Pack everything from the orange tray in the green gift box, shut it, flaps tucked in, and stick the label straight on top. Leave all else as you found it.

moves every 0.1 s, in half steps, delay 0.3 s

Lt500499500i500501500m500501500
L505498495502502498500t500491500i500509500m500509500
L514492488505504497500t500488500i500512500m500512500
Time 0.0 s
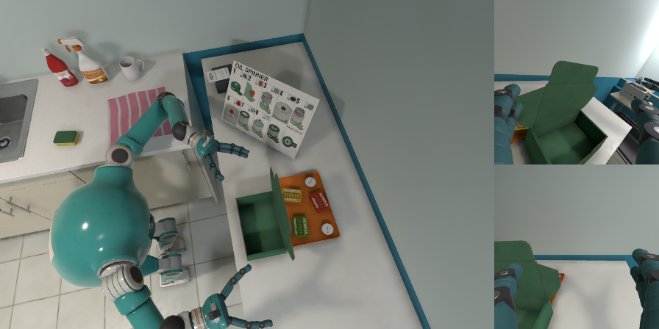C563 R497718259593507536536504407126t500425646i512574647m488574647e430782210 L478721364581507442447468422126t500575645i512426647m488426647e400749458

L525488482509504497500t500489500i500511500m500511500
L532484475513506496500t500491500i500511500m500511500
L537482470515510492500t500493500i500511500m500511500
L540482468515510492500t500494500i500511500m500511500
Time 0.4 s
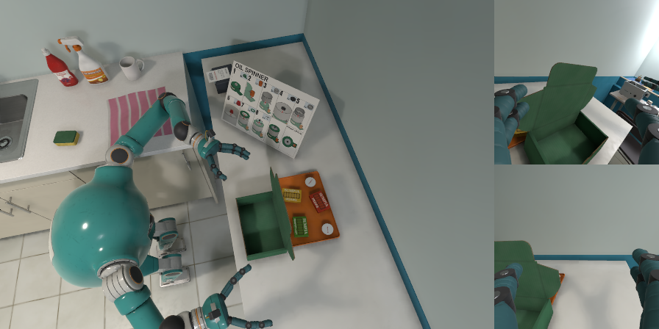C563 R497718259593507536536504407126t500425646i512574647m488574647e430782210 L481720361580507441445472422110t500564646i512437647m488437647e403748456

L542482468515510492500t500494500i500511500m500511500
L540482468515510492500t500494500i500511500m500511500
L539482470516510490500t500493500i500511500m500511500
L539482470518510491500t500492500i500511500m500511500
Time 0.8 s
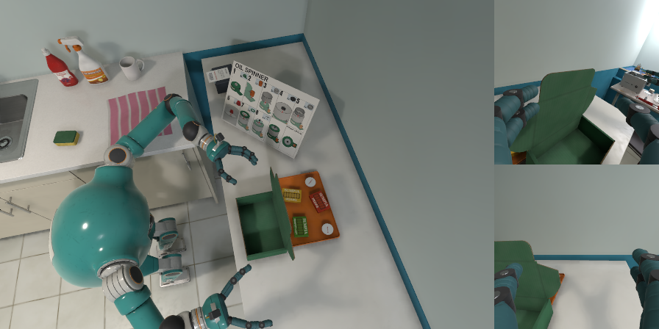C563 R497718259593507536536504407126t500425646i512574647m488574647e430782210 L490716354576511436438484423089t500556646i512450647m488450647e412744449

L539484470517510493500t500491500i500505500m500505500
L537482470517510493500t500491500i500505500m500505500
L537484472515510492500t500491500i500504500m500504500
L539484472516510490500t500491500i500503500m500503500
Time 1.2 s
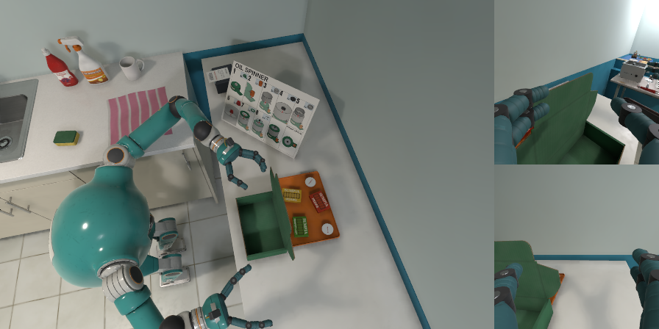C563 R497718259593507536536504407126t500425646i512574647m488574647e430782210 L498712347572514432431498428069t500547646i512461647m488461647e419739442

L539484470518510491500t500499499i500504499m500504499
L540482468517510493500t500497499i500505499m500505499
L542484466517510493500i500501500m500501500
L542484466516510490500i500499500m500499500
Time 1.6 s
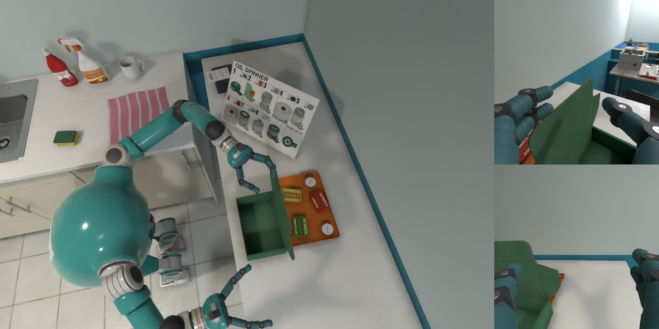C563 R497718259593507536536504407126t500425646i512574647m488574647e430782210 L507708340567519428426511434056t500538646i512465647m488465647e426735432

L542484468516508490500
L539484470515508492500
L531488475511506494500i500499500m500499500
L523492482507504495500
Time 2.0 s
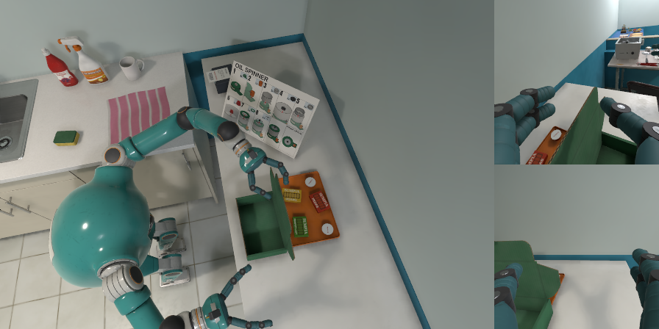C563 R497718259593507536536504407126t500425646i512574647m488574647e430782210 L516705333563524426422523442054t500537645i512466646m488466646e432731419

L513494492
L505496497502500500500
hold
L500500500
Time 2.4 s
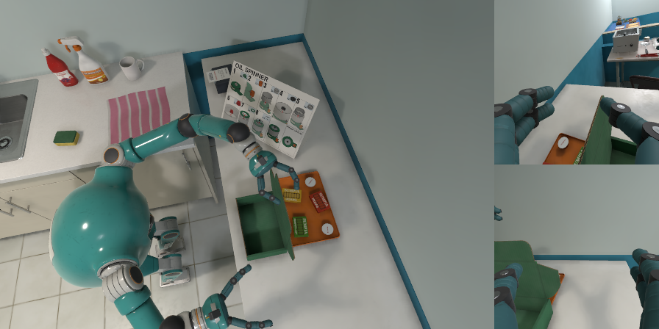C563 R497718259593507536536504407126t500425646i512574647m488574647e430782210 L521703329561527425421529447054t500537645i512465646m488465646e435728410

hold
B502498499
B506492498
B511484496
L505504495500500500500 B517477495
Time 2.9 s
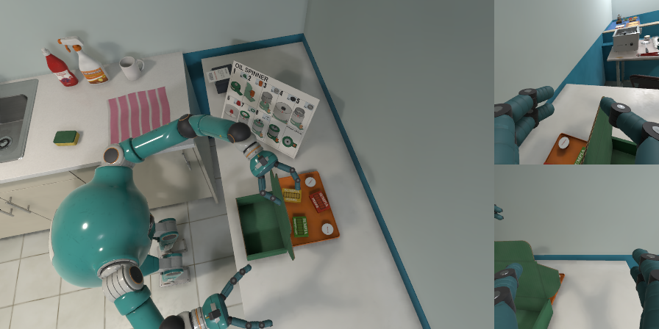C563 R497718259593507536536504407126t500425646i512574647m488574647e430782210 L521703329560528425421530447054t500537645i512465646m488465646e435728409

B521472493
B523469492
B524468492
B523469493
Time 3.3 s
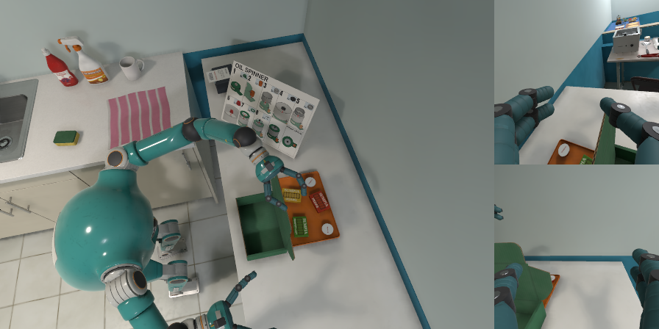C563 R503718251593507535535504406126t500425646i512574647m488574647e437782201 L528703320560527425420530448054t500537645i512465646m488465646e445728401

B521472493
B517477494
B512484496
B506491498
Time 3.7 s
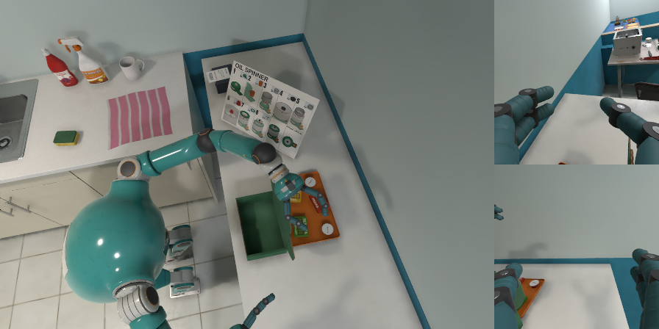C563 R515718236594507533532504405126t500425646i512574647m488574647e447782188 L542703305558528423419530450054t500537645i512465646m488465646e460728388

hold
hold
hold
hold
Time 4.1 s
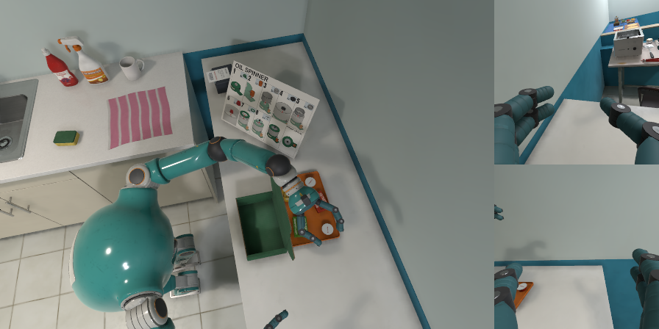C563 R520718229595507532532504405126t500425646i512574647m488574647e450782184 L548703298557528423418529450054t500537645i512465646m488465646e465728383

hold
hold
hold
R505502507493502507500t500507500i500493500m500493500
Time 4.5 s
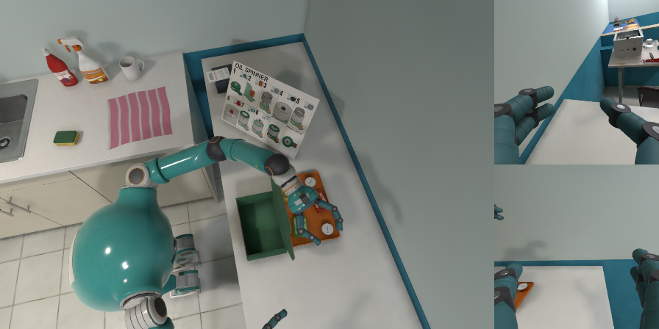C563 R520718230595507532531504405126t500425646i512574647m488574647e450782184 L547703298557527423418530450054t500537645i512465646m488465646e465728383

R513504518486504514500t500512500i500488500m500488500
R529512543481498519500t500511500i500489500m500489500
R546522566480492523500t500509499i500490499m500490499
R556530580480486523500t500507500i500489500m500489500
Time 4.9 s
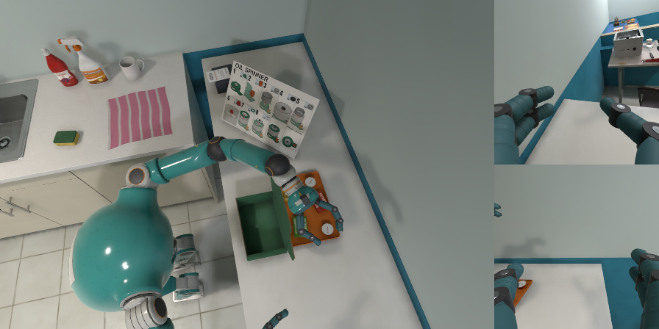C563 R521719232594514530530500405119t500431646i512567647m488567647e451776182 L547703298557527423418530450054t500537645i512465646m488465646e465728383

R555534582484482522500t500506500i500489500m500489500e527428508
R553536582489478520500t500506500i500488500m500488500e535446520
R555540584489476518500t500507500i500489500m500489500e549468534
R555542584489474516500t500507500i500489500m500489500e561492549
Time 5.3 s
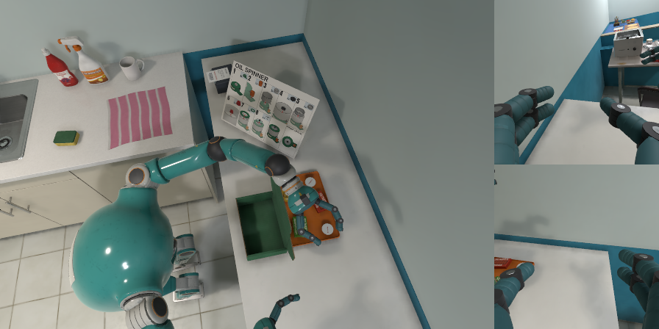C563 R532725248587534535539492408095t500442646i512554647m488554647e455758181 L547703298557527423418530450054t500537645i512465646m488465646e465728383

R551544585491474515500t500508500i500488500m500488500e569512562
R549546587491472515500t500508500i500495500m500495500e568520570
R547548587491472515500t500509500i500495500m500495500e563514573
R545548584492472513500t500509500i500497500m500497500
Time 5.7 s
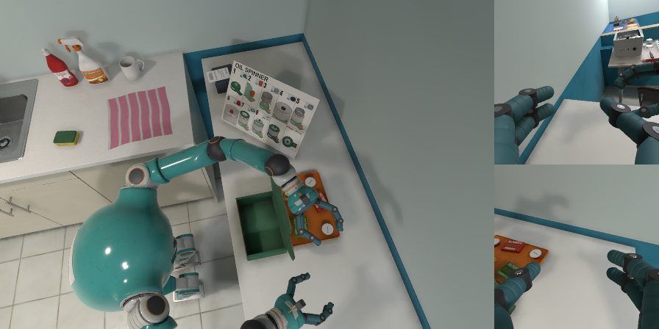C563 R543735266575548546556492418074t500450646i512541647m488541647e468755192 L547703298557527423418530450054t500537645i512465646m488465646e465728383

R543554584492472511500t500509500
R541554582492472509500t500500499i500496500m500496500
R539558581492472509500t500503499i500494499m500494499
R537560583491472507500i500499500m500499500
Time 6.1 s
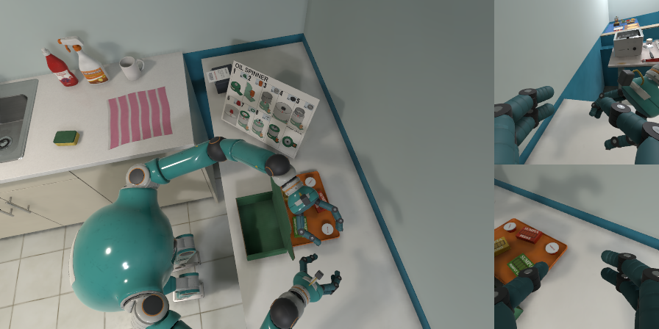C563 R553746286558559557574493433059t500460646i512536647m488536647e481758208 L547703298557527423418530450054t500537645i512465646m488465646e465728383

R535564581489472504500t500507500i500498500m500498500
R532568578490474500500t500501500i500502500m500502500
R527570571488476498500t500501500i500502500m500502500
R520562554487480494500
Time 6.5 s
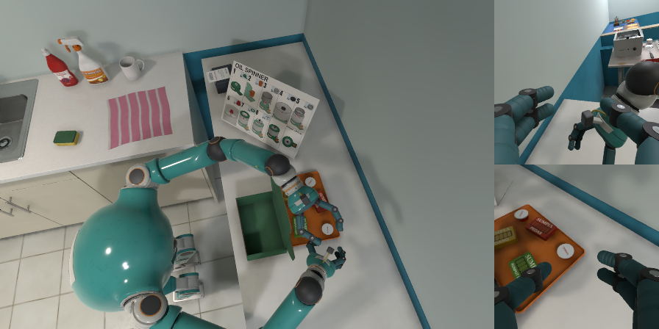C563 R561760304541566563587493451053t500463645i512533647m488533647e488761225 L547703298557527423418530450054t500537645i512465646m488465646e465728383

R513546534489488492500
R508524515493496493500
R503508505
hold
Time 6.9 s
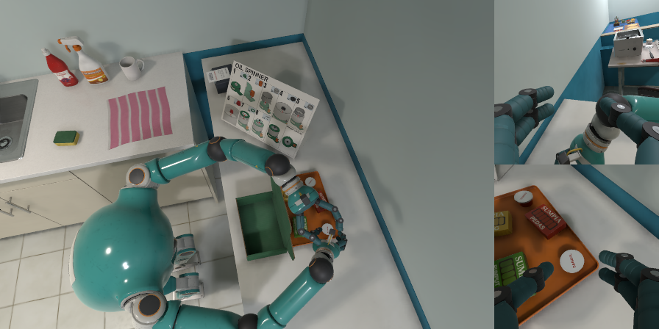C563 R565773316533571562593487465054t500464645i512534647m488534647e491763238 L547703298557527423418530450054t500537645i512465646m488465646e465728383

hold
R504514515
R507530530
R507540532
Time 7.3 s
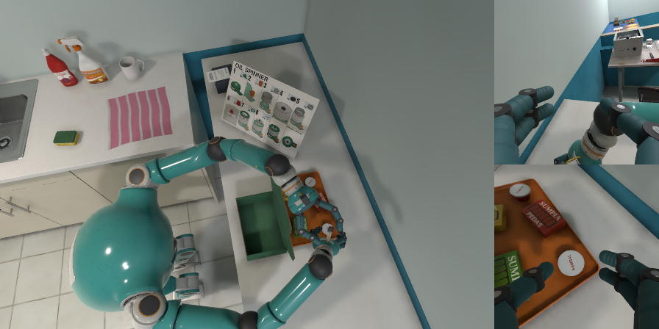C563 R565774317535571562593485465054t500464645i512535647m488535647e491763238 L547703298557527423418530450054t500537645i512465646m488465646e465728383

R506544525
R504540513
R501532504
R500518500
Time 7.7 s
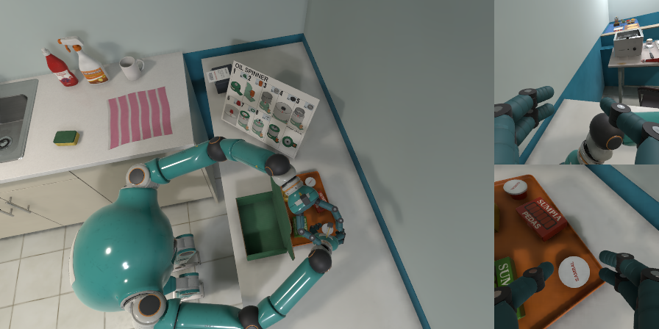C563 R567782323535571562593485466054t500464645i512535647m488535647e491766243 L547703298557527423418530450054t500537645i512465646m488465646e465728383

hold
hold
hold
Rt500508500i500492500m500492500
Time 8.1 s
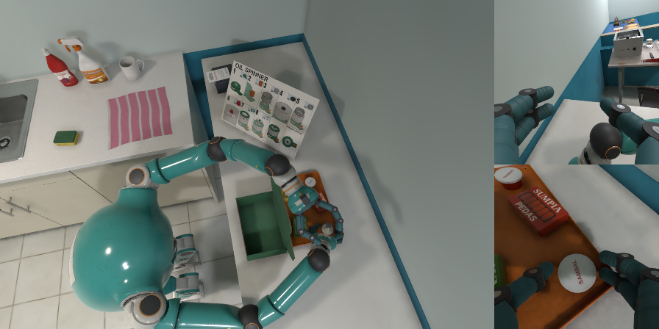C563 R567787324535571562593485465054t500464645i512535647m488535647e491769243 L547703298557527423418530450054t500537645i512465646m488465646e465728383

Rt500501500i500499500m500499500
Rt500505499i500496499m500496499
Rt500504500i500495500m500495500
Ri500495500m500495500
hold
Rt500499500i500499500m500499500
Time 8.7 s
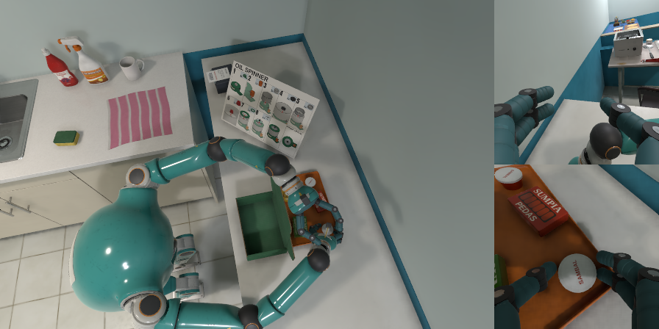C563 R567787324535571562593485465046t500468645i512531646m488531646e490769243 L547703298557527423418530450054t500537645i512465646m488465646e465728383

Rt500503500i500498500m500497500
Rt500505499i500497499m500496499
hold
R500488498t500506499i500497499m500494499
R499466494t500505499
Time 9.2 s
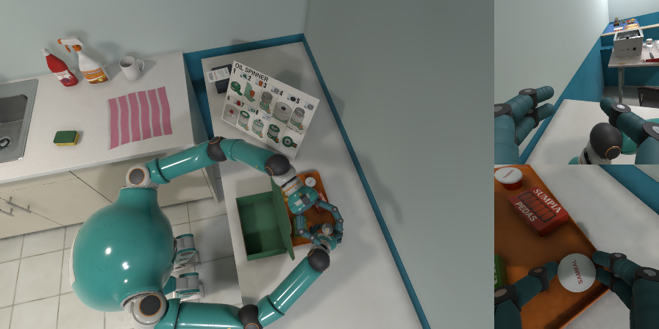C563 R567787324535571562593485465039t500471645i512526646m488528647e490769243 L547703298557527423418530450054t500537645i512465646m488465646e465728383

R488456472i500498500e501478472
R474462439i500498500m500493499
R461470415
R455476405t500504499
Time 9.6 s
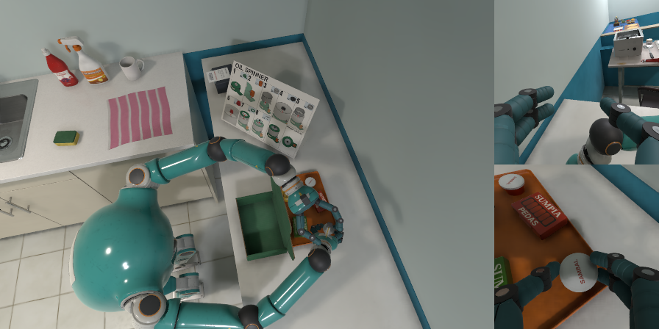C563 R566781321535571561593485465035t500473645i512523645m488527647e491766241 L547703298557527423418530450054t500537645i512465646m488465646e465728383

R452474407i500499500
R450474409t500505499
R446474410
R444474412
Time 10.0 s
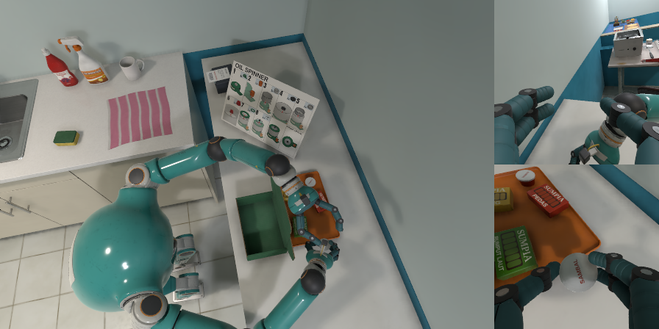C563 R557775301535571562592485465034t500473645i512522645m488527647e486767221 L547703298557527423418530450054t500537645i512465646m488465646e465728383

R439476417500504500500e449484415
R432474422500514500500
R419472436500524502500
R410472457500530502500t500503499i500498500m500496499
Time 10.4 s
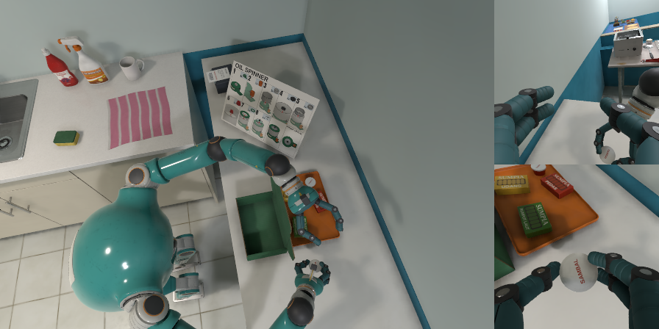C563 R544769282536570561592485463032t500475645i512521645m488526647e475766202 L547703298557527422418530450054t500537645i512465646m488465646e465728383

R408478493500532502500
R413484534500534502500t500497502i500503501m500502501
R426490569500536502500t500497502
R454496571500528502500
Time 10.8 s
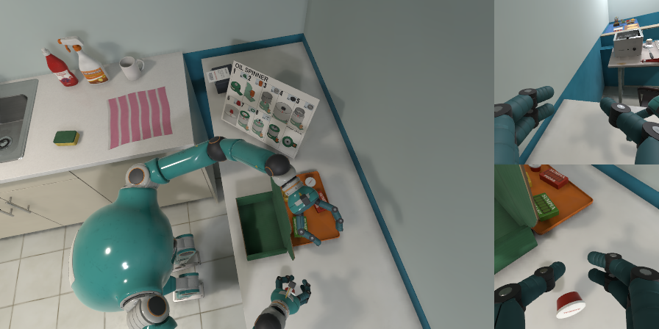C563 R526763272548571552582485445025t500479644i512520645m488521646e462758187 L547703298557527422418530450054t500537645i512465646m488465646e465728383

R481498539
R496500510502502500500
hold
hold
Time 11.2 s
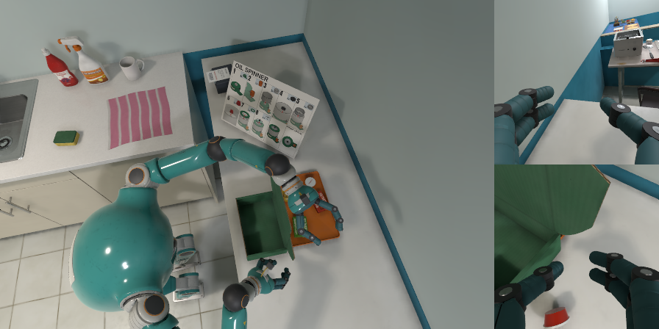C563 R515762284557571541570485430031t500476646i512523646m488523647e471755194 L547703298557527423418529450054t500537645i512465646m488465646e465728383

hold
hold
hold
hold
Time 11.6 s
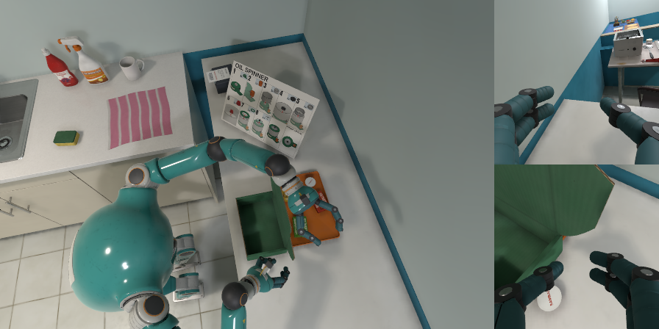C563 R515762284557571542570485430031t500476646i512524646m488523647e470755194 L547703298557527423418530450054t500537645i512465646m488465646e465728383

R486510498498490502500t500492500i500508500m500509500
R473520493496480501500t500488500i500511500m500512500
R463528490495472503500i500510500
R461532490495466505500i500506500
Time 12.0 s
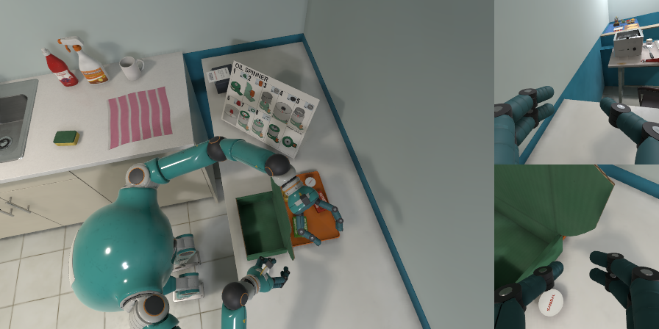C563 R514763284555571543572485432033t500474646i512525646m488524647e470756193 L547703298557527423418530450054t500537645i512465646m488465646e465728383

R461536490495464505500
R463536490493466505500
R469532493495472505500
R476526496497478504500
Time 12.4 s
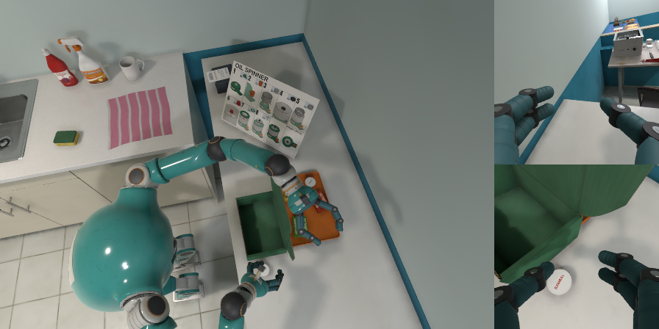C563 R505770282542574552586485452053t500464646i512534646m488534647e462757186 L547703298557527423418530450054t500537645i512465646m488465646e465728383

R488516498498488502500
hold
R500500500
hold
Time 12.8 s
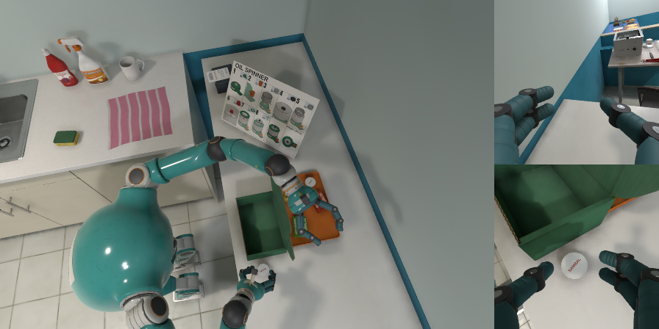C563 R500775281531576556593486467054t500464646i512534646m488535647e458759183 L547703298557527423418530450054t500537645i512465646m488465646e465728383

R502502500
R506516511
R513532522
R513542522
R510544516
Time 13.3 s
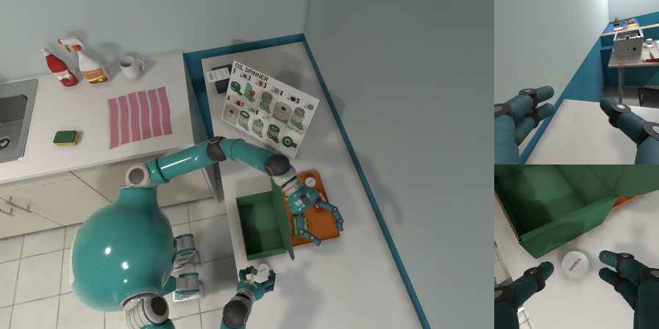C563 R500777282531577556593486467054t500464646i512535646m488535647e459760184 L547703298557527423418530450054t500537645i512465646m488465646e465728383

R505540509
R502530502
R500518500
hold
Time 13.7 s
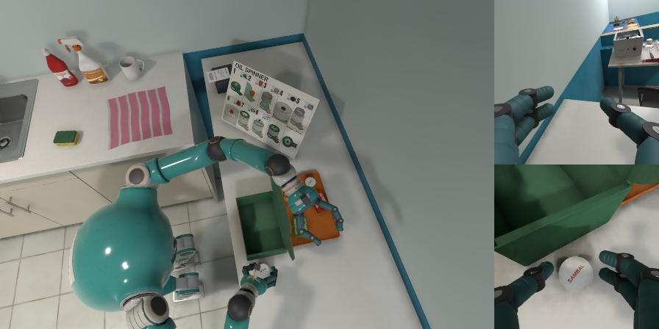C563 R502786286531577556593487467054t500464646i512535646m488535647e461766186 L547703298557527423418530450054t500537645i512465646m488465646e465728383

hold
Rt500504500i500496500m500496500
Rt500511500i500489500m500489500
R500498500t500504500i500498500m500497500
Rt500506499i500495499m500495499
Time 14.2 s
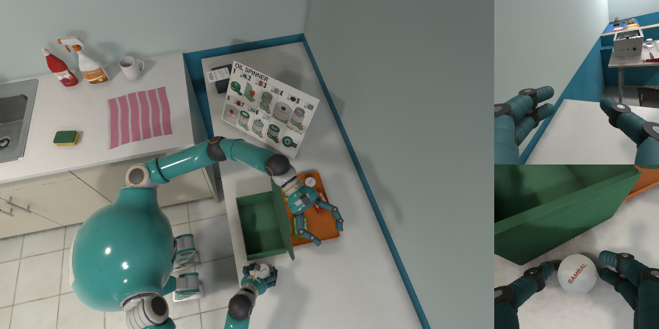C563 R502788286531577556593487467053t500464646i512534646m488534647e460767186 L547703298557527423418530450054t500537645i512465646m488465646e465728383

Rt500506498i500495499m500495499
hold
Rt500505499
Rm500495499
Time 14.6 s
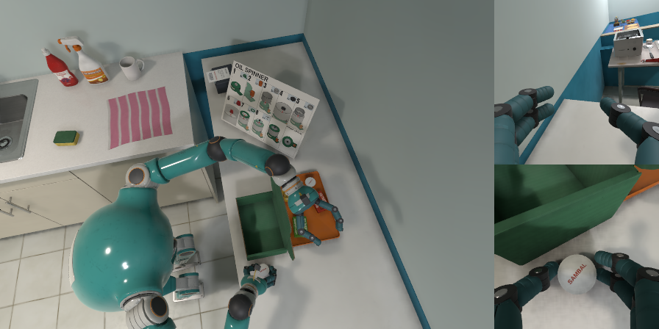C563 R502788286531577556593486467039t500472645i512527646m488528646e460767186 L547703298557527423418530450054t500537645i512465646m488465646e465728383

hold
Ri500498500m500494499
hold
Rt500504500
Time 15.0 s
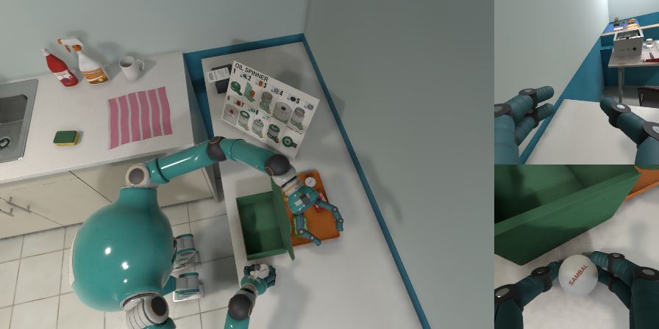C563 R502788286531577556593486467034t500474645i512524646m488527646e460767186 L547703298557527423418530450054t500537645i512465646m488465646e465728383

hold
hold
R500496500
R500476498
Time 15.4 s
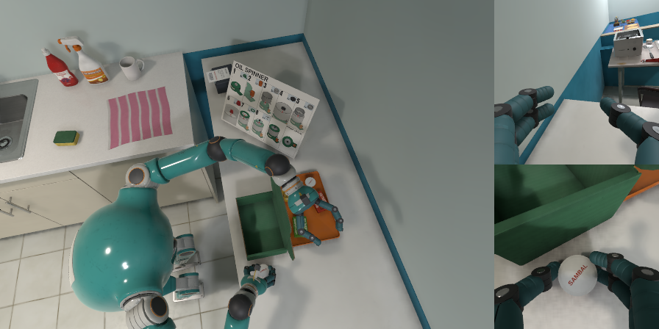C563 R502788286531577556593486467034t500474645i512523646m488526646e460767186 L547703298557527423418530450054t500537645i512465646m488465646e465728383

R501452494500502500500
R502428490500508500500
R501412494500516500500
R504412523500520500500e554470543
